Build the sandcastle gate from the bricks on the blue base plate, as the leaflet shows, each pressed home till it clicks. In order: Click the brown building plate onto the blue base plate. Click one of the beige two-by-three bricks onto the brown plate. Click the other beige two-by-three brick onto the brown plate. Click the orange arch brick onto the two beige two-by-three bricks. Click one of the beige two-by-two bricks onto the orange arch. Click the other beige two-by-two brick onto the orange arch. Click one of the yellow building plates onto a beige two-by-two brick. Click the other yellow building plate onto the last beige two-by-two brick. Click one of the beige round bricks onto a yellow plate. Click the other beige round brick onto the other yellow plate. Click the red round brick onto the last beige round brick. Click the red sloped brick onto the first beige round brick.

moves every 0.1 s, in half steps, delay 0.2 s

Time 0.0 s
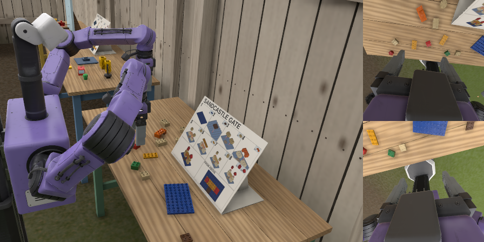C528 R470641481500600500540500408094e467592398 L466636582500600500540500408094e384595588

hold
B499500497
B498500488
B495500474
B493500460
R499500496 L501498496 B490500448
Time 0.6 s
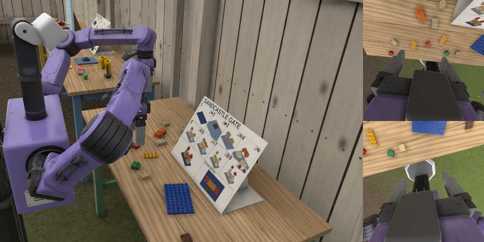C528 R469641479500600500538500407094e464592395 L469636579500600500537500407094e386595588

L501498496 B488501438
L501500496 B486501429
B485501423
B485501419
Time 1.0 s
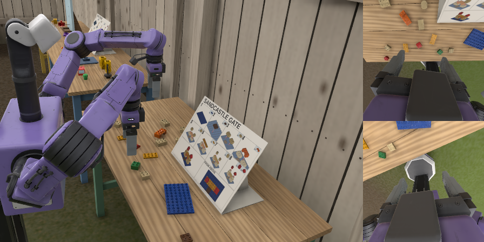C528 R465641462500600500522500402094e445592381 L481636561500600500521500402094e401595584

B484501417
L500500500 B484501417
B484501420
R498498499 B486501424
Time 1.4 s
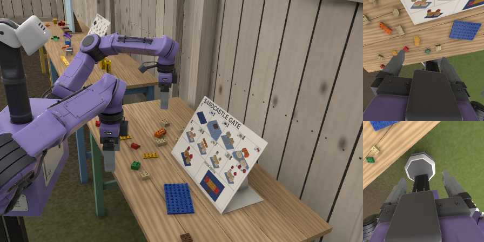C528 R454641441500600500499500400094e417592367 L492636534500600500499500400094e420595574

B487501432
B489501441
L501500503 B490501452
R501500503 B493500464
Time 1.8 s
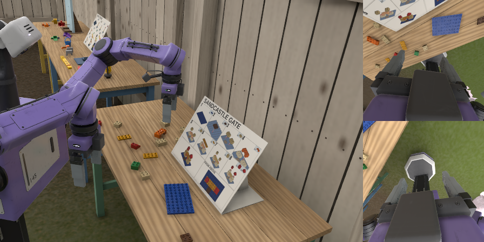C528 R442641426500600500479500402094e390592360 L497636509500600500479500402094e434594563

B495500477
L501500504
hold
R501500503
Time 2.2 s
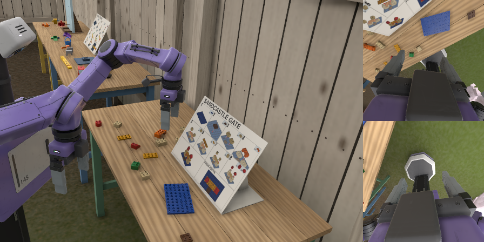C528 R436641420500600500472500404094e380592359 L498636500500600500472500404094e439595558

hold
hold
hold
L504516482500506500460
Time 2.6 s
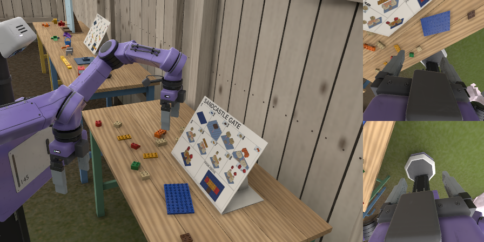C528 R436641421500600500472500404094e380592359 L498636500500600500472500404094e438595558

L511534464500514500460
L517556436500524500474
L523570419500532500500
L524578406500536500500e555528443
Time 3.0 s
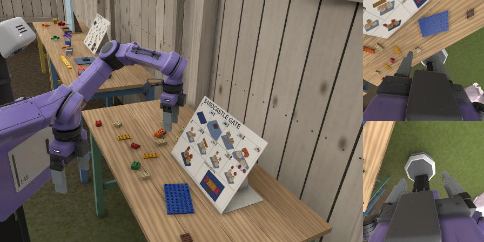C528 R436641421500600500472500404094e380592359 L499641495500600500465500406048e442596555

L526582405500536500500e557534438
L526584405498536499500e556538433
L527584403498538499500e551540429
L525584403498538499500e549544424
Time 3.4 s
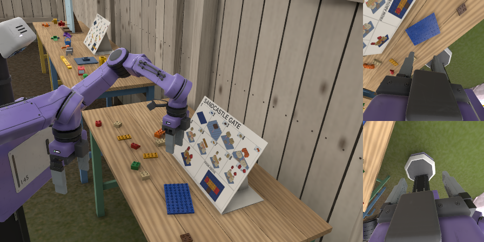C528 R436641421500600500472500404094e380592359 L504655479499600501446501416048e452601544

L525584403499538497500
L527584403499538497500
L527584403499538497500
L527584403498536499500
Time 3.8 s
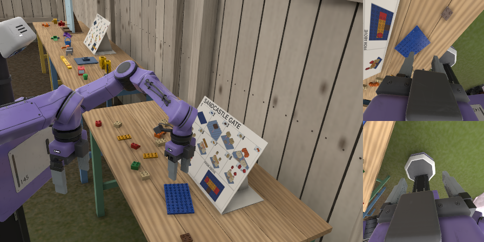C528 R436641421500600500472500404094e380592359 L508670462500600501428501431048e460609529

L527584403498536499500
L525584407498536499500e512578402
L523582413499536497500e505584404
L518574434499530497500e500572425
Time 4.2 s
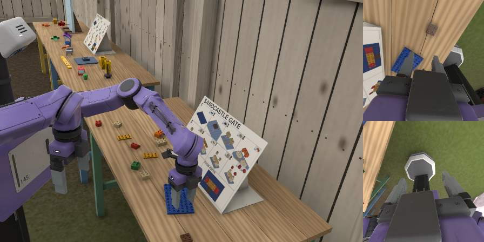C528 R436641421500600500472500404094e380592359 L512683447499600501416500446048e463617516

L512560455499522497500
L508536477499512497500
hold
hold
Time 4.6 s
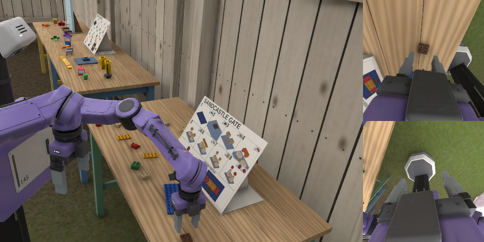C528 R436641421500600500472500404094e380592359 L515696435500600501407500462048e463631500

L500500500
hold
L500502500
L503510499
L504522499
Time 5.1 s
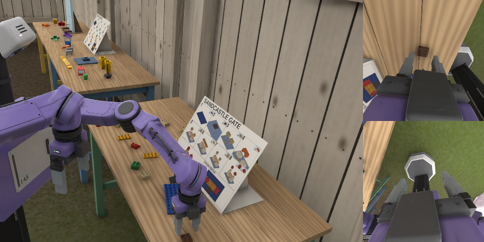C528 R436641421500600500472500404094e380592359 L515697435500600500407501463048e463632500

L503532499
L502534501
L500526500
L500518500
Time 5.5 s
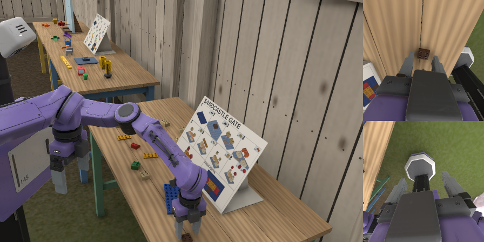C528 R436641421500600500472500404094e380592359 L516701435500600500407500463048e463634499

hold
L500504500
hold
L500500500499500502460
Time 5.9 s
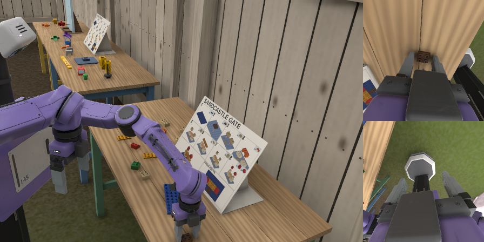C528 R436641421500600500472500404094e380592359 L516704435500600500407501463048e463635499

L500500500499500502460
L500500500500500500464
hold
hold
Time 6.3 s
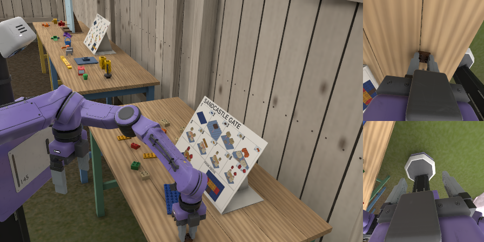C528 R436641421500600500472500404094e380592359 L516704435500600500407500463025e463635499

hold
L499478502500502500500
L497458508500504500500
L492442521500508500500
L486446539500510500500
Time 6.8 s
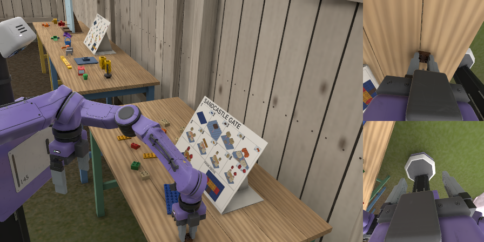C528 R436641421500600500472500404094e380592359 L516703435500600500407500463025e463635499

L478462565499512502500e514456588
L472480588499512502500e514462612
L466494605501514503500e507470626
L461498613502514501500e498472627
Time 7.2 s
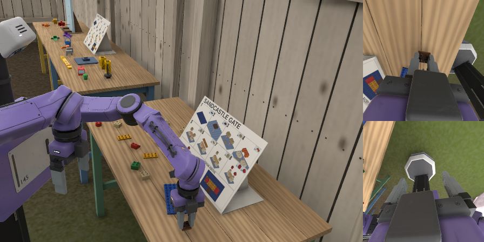C528 R436641421500600500472500404094e380592359 L513693443501600500405501469025e465625513

L459500617502516501500e490480626
L460502615502516501500
L463506612501516503500
L467510603501514503500
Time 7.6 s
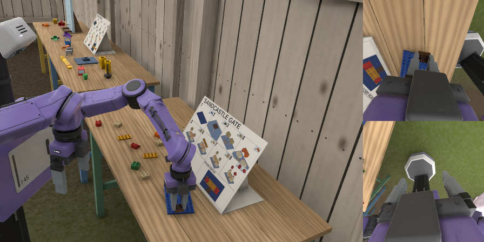C528 R436641421500600500472500404094e380592359 L507693462501600500403501478025e464621536

L473520580501510503500
L483526553502508501500
L490528526
L498522512e500514513
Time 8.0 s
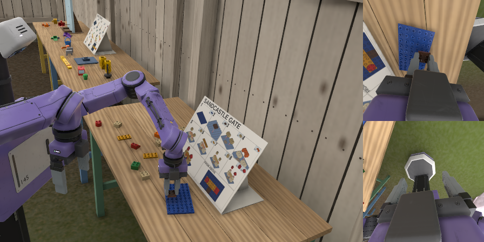C528 R436641421500600500472500404094e380592359 L502694478501600500401501485025e461621549

L499514502
hold
hold
hold
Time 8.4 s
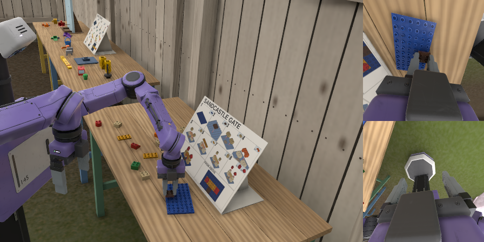C528 R436641421500600500472500404094e380592359 L501699481500600501401500487025e460623552

L501504498
L503508499
L503510499
L502510501
L500508500
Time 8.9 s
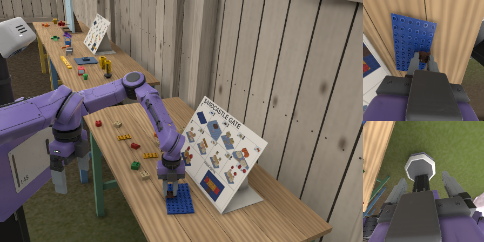C528 R436641421500600500472500404094e380592359 L501700481500600501401500487025e461624551

hold
L500502500
L500504500
L500508500
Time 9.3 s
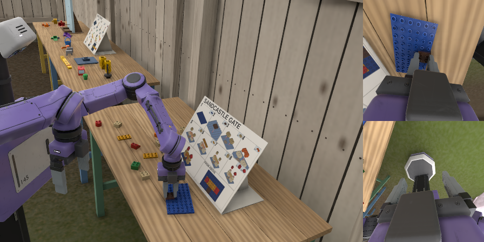C528 R436641421500600500472500404094e380592359 L501701481500600501401500487025e461624551

L500512500
L500518500
L500522500
hold
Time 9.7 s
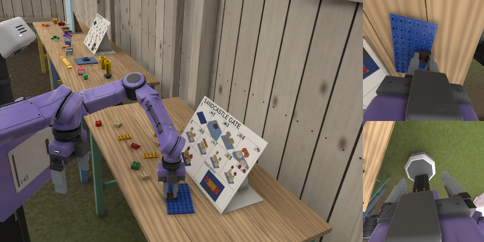C528 R436641421500600500472500404094e380592359 L501701481501600501401501487025e461624551

hold
hold
L500508500
L498502499500500500524
L498500499
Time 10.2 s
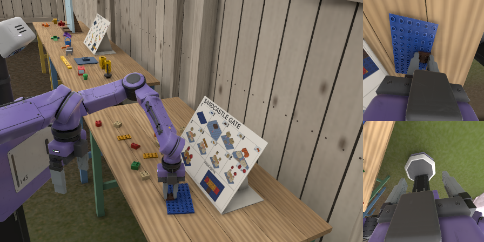C528 R436641421500600500472500404094e380592359 L501702481501600501401501487025e461624551

hold
L500496500
L499494502
L500480506499504502500
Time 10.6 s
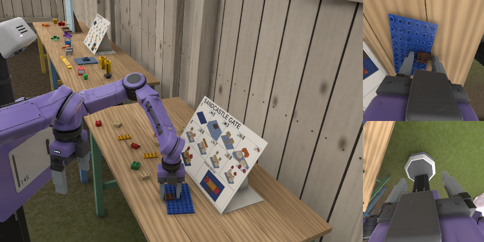C528 R436641421500600500472500404094e380592359 L501702481501600501401501487049e461624551

L498464518499512502500
L494456547500522500500e478500549
L488460581500530500500
L485474610500536500500
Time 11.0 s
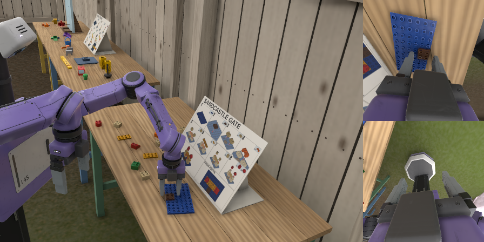C528 R436641421500600500472500404094e380592359 L501698483500600500400500491049e460623552

L484484624500540500500
L482494630500542500500
L480498631502542501500
L480500631502542501500
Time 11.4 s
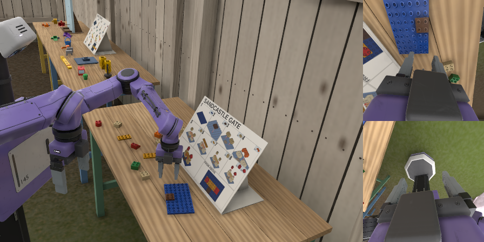C528 R436641421500600500472500404094e380592359 L498693502501600500401501513049e452625568

L482500632502544501500
L482502632502544501500
L481502634502544501500
L481502634502542501500
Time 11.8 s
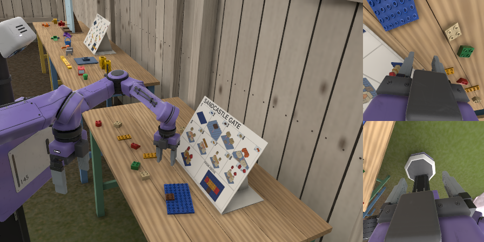C528 R436641421500600500472500404094e380592359 L495693527501600499409501542049e434635587

L481500634502542501500
L482500632502542501500
L482500632502542501500
L480504629502542501500e435542515
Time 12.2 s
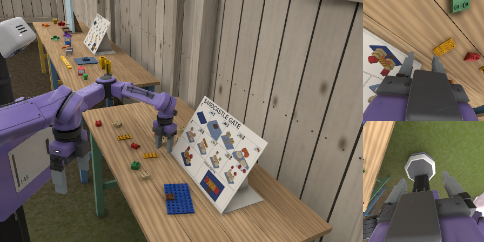C528 R436641421500600500472500404094e380592359 L491693551501600499423501564049e419646594

L483506622502540501500
L486516597502534501500
L490522569502524501500
L495520537502514501500
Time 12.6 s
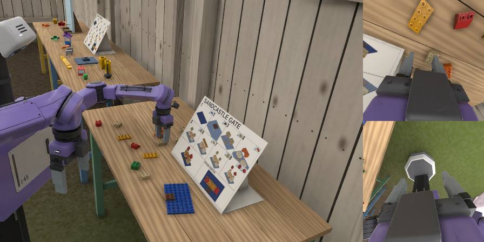C528 R436641421500600500472500404094e380592359 L488694572501600499440501580049e409653596

L498510516
hold
hold
L500512500
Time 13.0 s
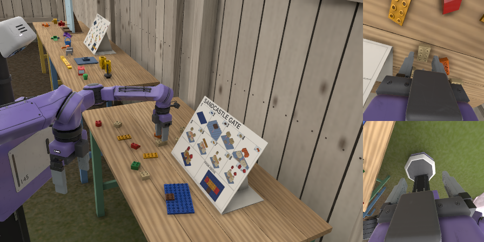C528 R436641421500600500472500404094e380592359 L488697577500600500446500584049e407655596

L499524497
L498532499
L498532499
L500526500
L500520500
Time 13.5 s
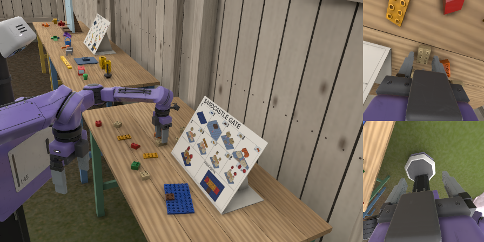C528 R436641421500600500472500404094e380592359 L487700576500600500446500584049e406655596

hold
hold
hold
L501500498500500500460
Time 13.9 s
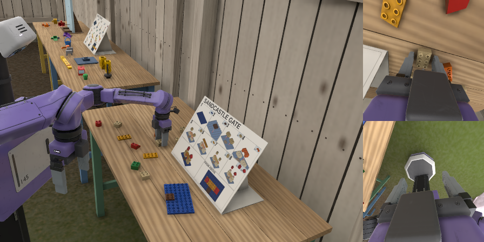C528 R436641421500600500472500404094e380592359 L487704576500600500445500584049e406656596

L501500498500500500460
L500500500500500500460
L500500500500500500490
L500500500500500500490
